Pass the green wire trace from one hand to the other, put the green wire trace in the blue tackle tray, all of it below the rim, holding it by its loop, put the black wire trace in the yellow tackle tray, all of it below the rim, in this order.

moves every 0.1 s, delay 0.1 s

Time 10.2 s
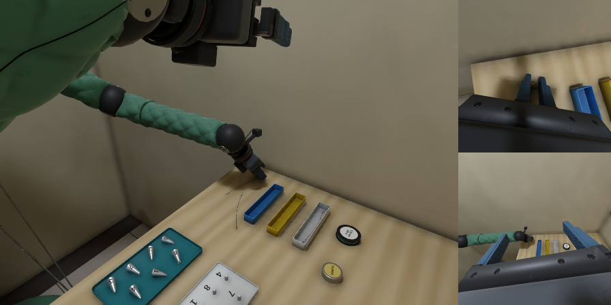C530 R502514343544528585589496455110e399539207 L528641448551581528548500412005e389588495

L498499500
hold
hold
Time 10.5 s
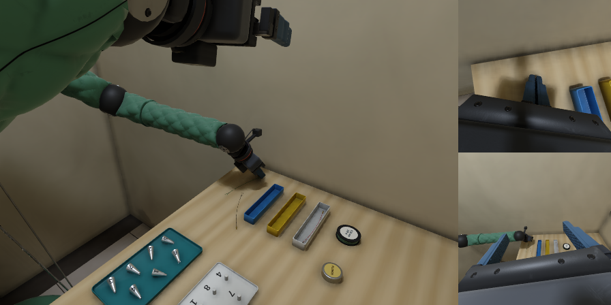C530 R502514343544528585589496455110e399539207 L528641448551581528548500412002e389588496

hold
R497507509498500503495 L499490500
R495516519495500507485e520510514 L499480500499500499500
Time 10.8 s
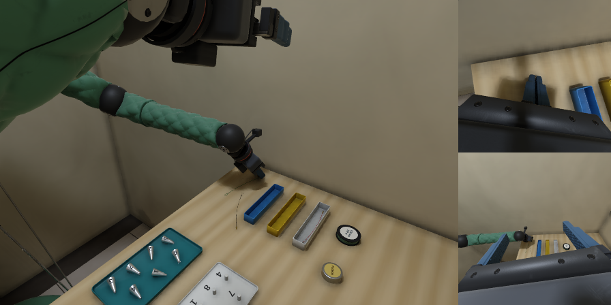C530 R502514343544528585589496455110e399539207 L528641448551581528548500412002e389588496

R494526530492500511500e530522524 L499470500498500499500
R493533537491501514478e537531534 L498464500497499500500
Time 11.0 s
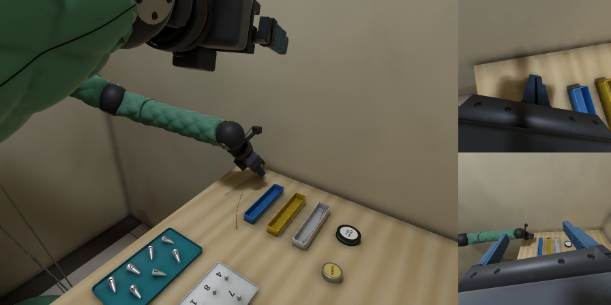C530 R501517347542533585590499455106e402539208 L528637448552581528548499412002e389587496

R493537541490501515500 L498458499497499500500
R493538542489500516490 L499454498497500499500
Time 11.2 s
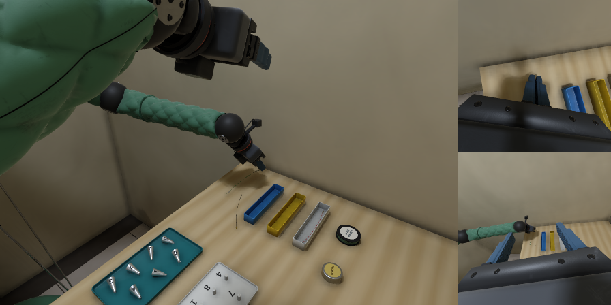C530 R500524354539542582589505455084e408545214 L527631447552582526548497413002e390586498

R493537542489500516500 L498454496495500499500e508488504
R492538542489501516490 L496453494492499499500e508489503
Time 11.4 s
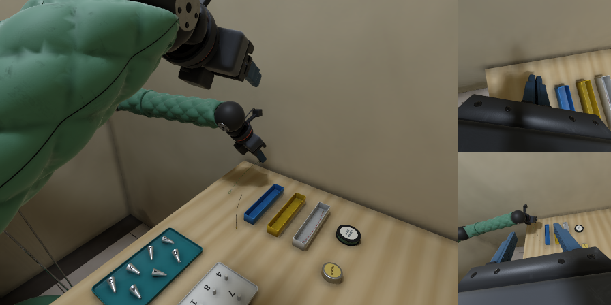C530 R499532362534552578588512454074e416550221 L527622447552582525549495413002e390584500

R492537541489501516500 L495452490489498498500e506492501
R492536540490500515490 L495452487487498497500e505496498
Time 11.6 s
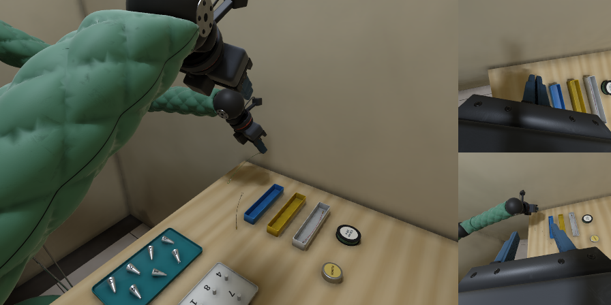C530 R498541371528561574586518453064e424555230 L527613446552583521549490413002e391581502

R493535539491500514500 L495451485485498497500e504498496
R493536538491500514495 L494450484483498497500e504499495
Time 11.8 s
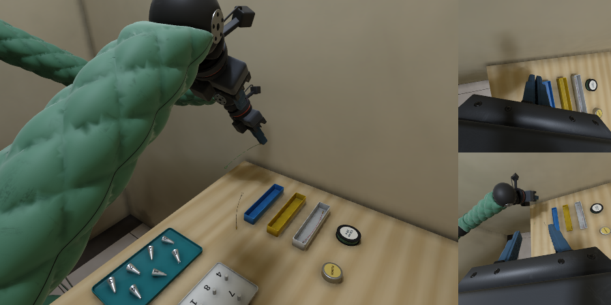C530 R497546377522567570584523451055e431559239 L526605444553583516550484415002e391581502

R494534536492501512500 L494451483483497497500e504499494
R495533532493501509500 L494455485485498497500e505500493
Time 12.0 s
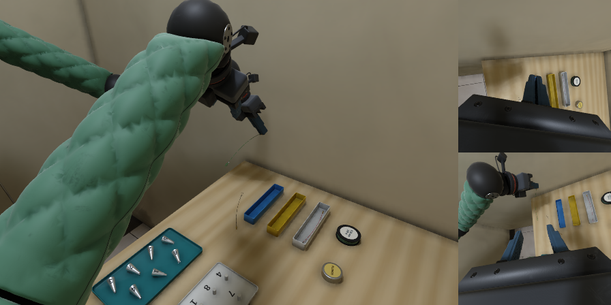C530 R496556387513575565581530449049e436562248 L525593440555583505551471419002e391580502

R496531529494500508500 L495463488488498497500e505500493
R496529527495500507493 L496471491490499498500
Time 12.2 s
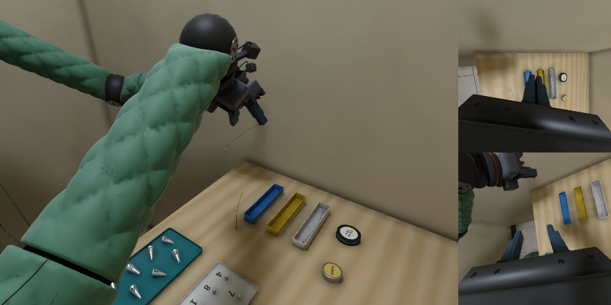C530 R495563394508579561578533447049e439565255 L524584437557582497552461424002e392580502

R496523523496500505500 L498484495
R497516516497500504500 L499494499498500499500
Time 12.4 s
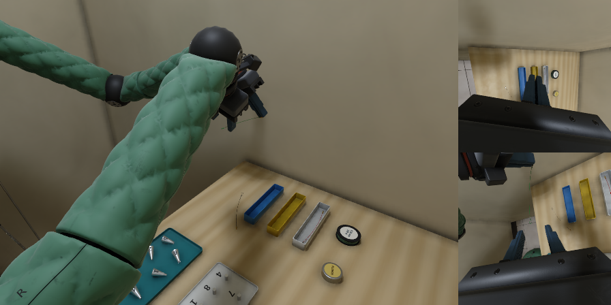C530 R495570400503581558577535446042e442568262 L524578434558581492552455427002e392581501

R498508509
R499502503 L498498501
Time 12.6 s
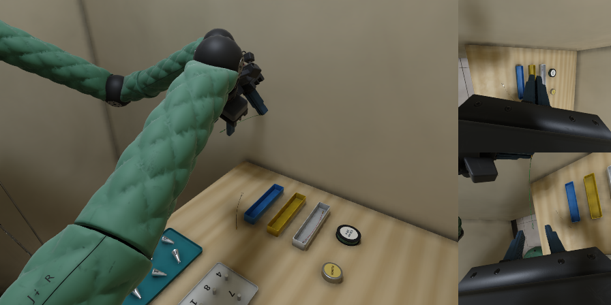C530 R494573403502583556576536445042e443570265 L524577434558581490552454428002e392581501

hold
R498498501
